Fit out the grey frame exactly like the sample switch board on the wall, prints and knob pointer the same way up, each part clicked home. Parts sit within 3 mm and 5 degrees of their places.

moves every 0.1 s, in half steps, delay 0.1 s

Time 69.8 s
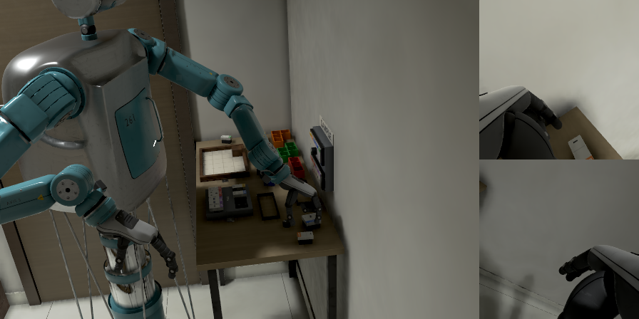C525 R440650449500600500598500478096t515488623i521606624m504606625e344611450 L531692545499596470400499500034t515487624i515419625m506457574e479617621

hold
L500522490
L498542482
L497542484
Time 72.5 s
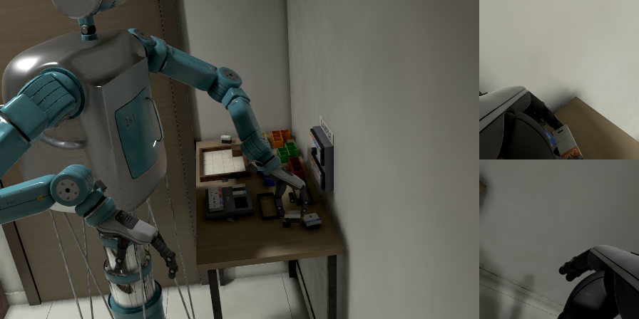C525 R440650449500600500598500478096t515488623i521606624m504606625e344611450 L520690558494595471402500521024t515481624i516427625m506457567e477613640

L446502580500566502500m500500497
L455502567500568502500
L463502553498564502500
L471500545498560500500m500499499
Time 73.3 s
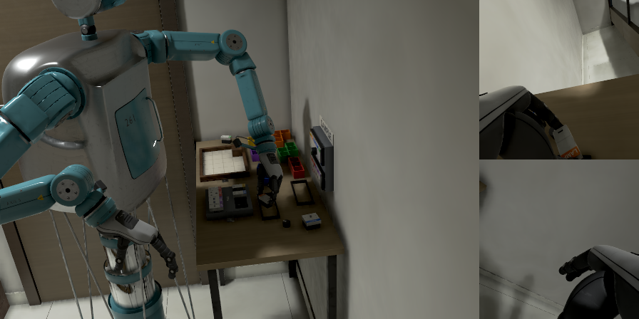C525 R440650448500600500598500478096t515488623i521606624m504606625e344611450 L504690581474595485452501588025t516481624i515427625m506456563e486586643

L470502541502572502500e507502484
L470502541502578500500e506508482
L472500539500580500500e503518485
L471500537500582500500e499526488
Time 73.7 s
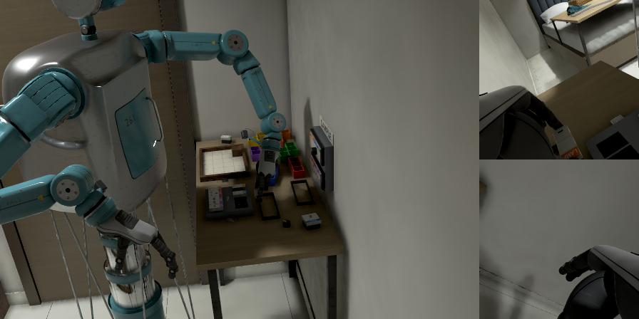C525 R440650449500600500598500478096t515488623i521606624m504606625e344611450 L498690590470595501507501600025t516481624i515427625m506456563e487588641

L470502539500582500500e498530490
L469500538500582500500e496528491
L471500537500580500500e494526493
L469500538500580500500e495526495
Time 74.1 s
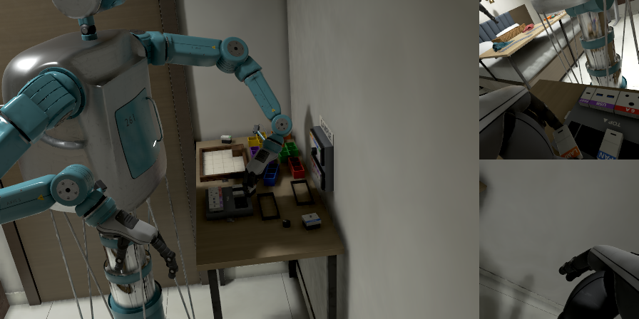C525 R440650449500600500598500478096t515488623i521606624m504606625e344611450 L492690599476595518563501578025t516481624i515427625m506456563e486593639

L468502540502582500500e497518495
R500500500 L466500542500582498500e501506496
L466500542500578498500e500502500
L474504532500562500500e500502498
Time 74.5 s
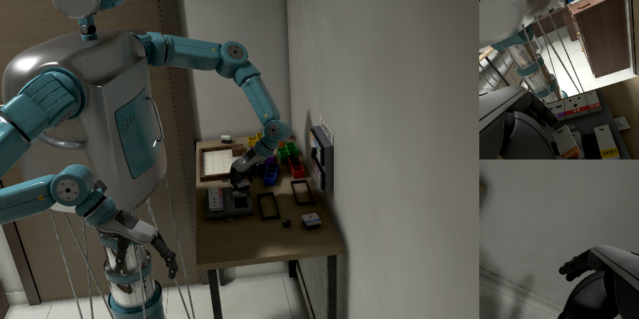C525 R440650449500600500598500478096t515488623i521606624m504606625e344611450 L485690609491596528596500529025t516481624i515427625m506456563e485596639

L482508522500544500500
L490506512500524500500
hold
L500500500502502500500
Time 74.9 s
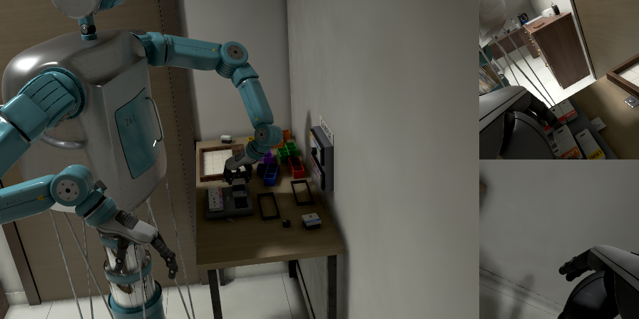C525 R440650449500600500598500478096t515488623i521606624m504606625e344611450 L483691612497596529600500508025t516481624i515427625m506456563e485596639

hold
hold
L498508500498498500500
L498516502
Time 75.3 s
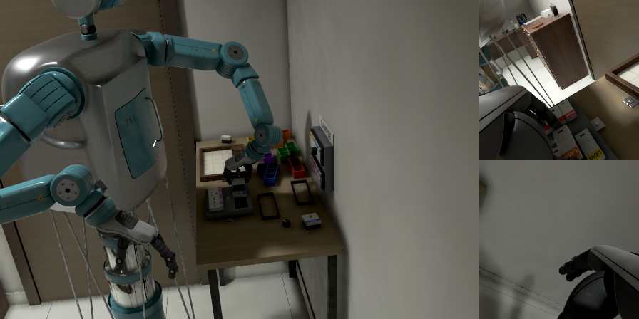C525 R440650449500600500598500478096t515488623i521606624m504606625e344611450 L483692612498596529600500508025t516481624i515427625m506456563e485596638

L498518502
L500516500
L500514500
L500514500
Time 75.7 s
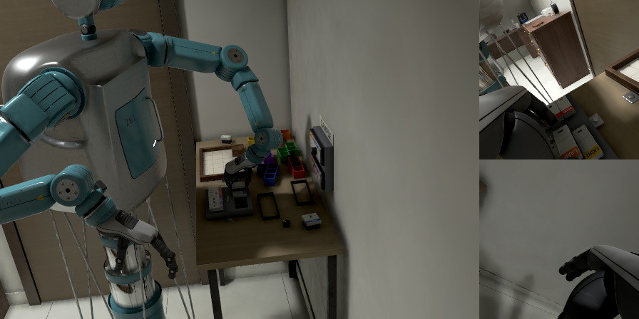C525 R440650449500600500598500478096t515488623i521606624m504606625e344611450 L483695612497596529600500508025t516481624i515427625m506456563e485599637

L500518500
L500520500
L500514500
hold
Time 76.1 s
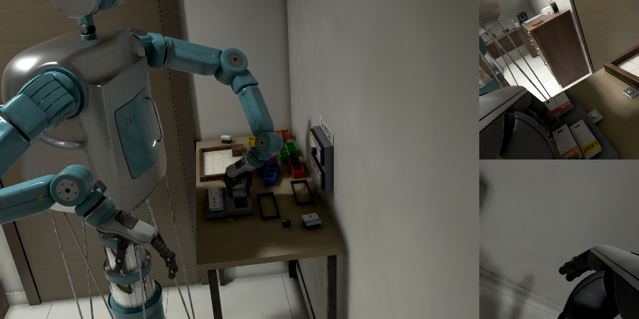C525 R440650448500600500598500478096t515488623i521606624m504606625e344611450 L483698612497596529600500508025t516481624i516427625m506456563e485601636

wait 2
Lt501490498i501509498
Lt500499500i500500501
Lt500501500i500499500
Lt500502500i500499500
Lt500502500i500499500
Lt500502500i500498500
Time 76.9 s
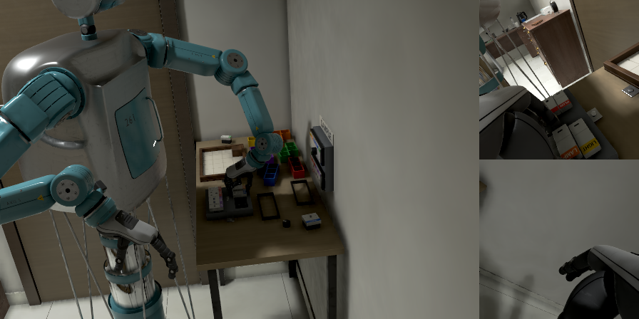C525 R440650449500600500598500478096t515488623i521606624m504606625e344611450 L483699612497596529600500508029t516484624i515425625m506456563e485601636

Lt500502500i500498500
Lt500501500m500500502
Lt499500500i500499500m500501506
Li500499500m500500506
L502488500496500499500m500500506
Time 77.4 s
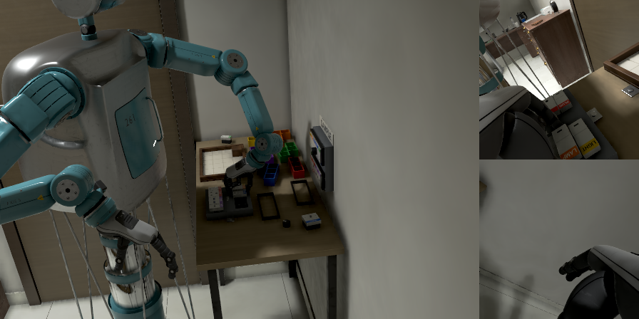C525 R440650449500600500598500478096t515488623i521606624m504606625e344611450 L483699612497596529600500508030t516485624i515423625m506456568e485601635

L507468503487500497500m500500505
L513466505480500494500m500500504
L524482505476500493500m500500503
L530496506472500492500
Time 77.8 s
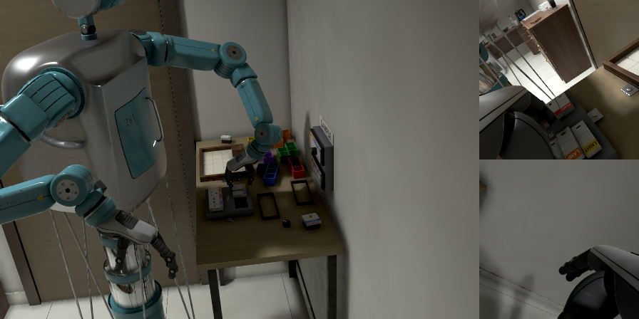C525 R440650449500600500598500478096t515488623i521606624m504606625e344611450 L486694613501599516600498508031t515485624i515422625m506456573e483596644

L530502506472500492500
L522506505478502495500
L511514502
L504522501498500498500
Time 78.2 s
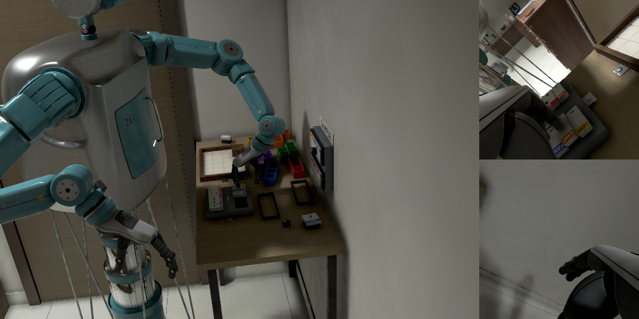C525 R440650449500600500598500478096t515488623i521606624m504606625e344611450 L490694613505600500600495508031t515485624i515422625m506456574e481596649

L504534501
L507536503
L506528501
hold
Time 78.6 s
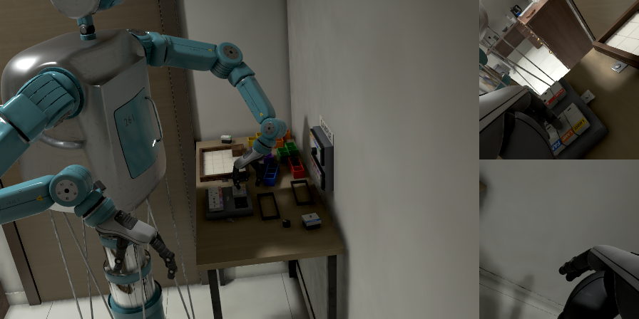C525 R439650448500600500598500478096t515488623i521606624m504606625e344611450 L491696613502600500600498508031t515485624i515420625m506456574e481598647

hold
L503498505t500502500i499499501
L503472516503502493500
L503458549505504497500
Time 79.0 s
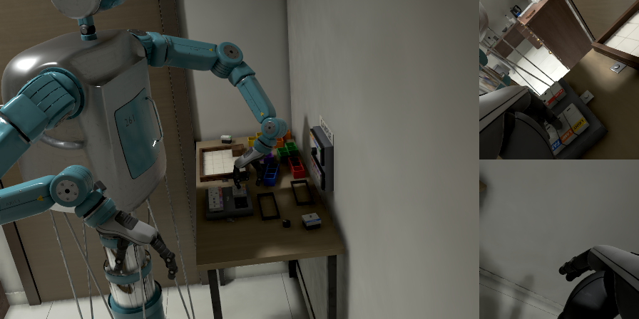C525 R440650449500600500598500478096t515488623i521606624m504606625e344611450 L491694614504600501600496507033t515486624i515420626m506456574e481596649

L500462582506508499500
L498480601506510499500t500501500
L499494607508510500500e477480542
L498500609509510502500e474490539
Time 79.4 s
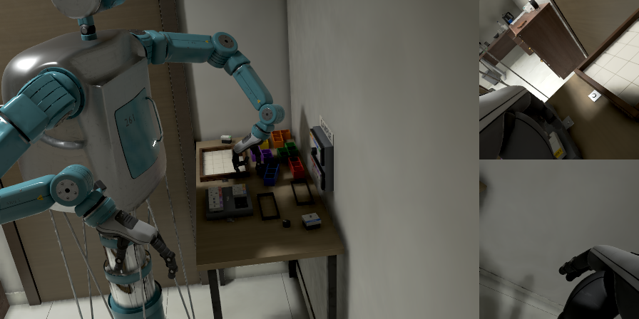C525 R440650449500600500598500478096t515488623i521606624m504606625e344611450 L491689634504600505600496501034t515487624i515419626m506456574e476590660

L495500608509510502500e468500540
L491502608508510500500e467498538
L491502608508510500500
L489500609511512502500
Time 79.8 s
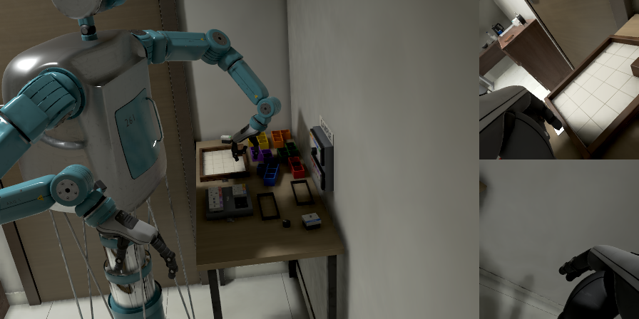C525 R440650449500600500598500478096t515488623i521606624m504606625e344611450 L490689658504599510600497493034t515487624i515419626m506456574e469590668

L486500605511512502500e466502530
L483500606510512500500e466502530
L481502607510512500500
L478502605508512500500
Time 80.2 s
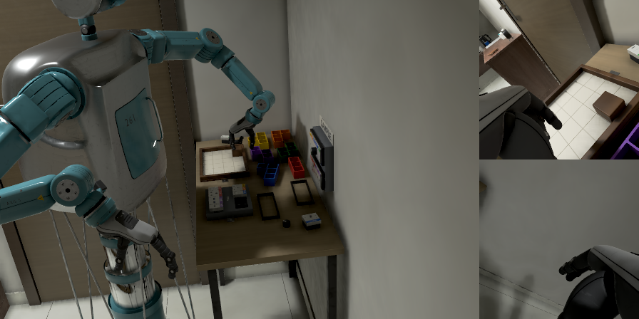C525 R440650449500600500598500478096t515488623i521606624m504606625e344611450 L486689682504599517599498484034t515487624i515419626m506456574e463590674

L476500604508510500500
L472500605510510500500
L468500603510510498500
L463500602508510498500
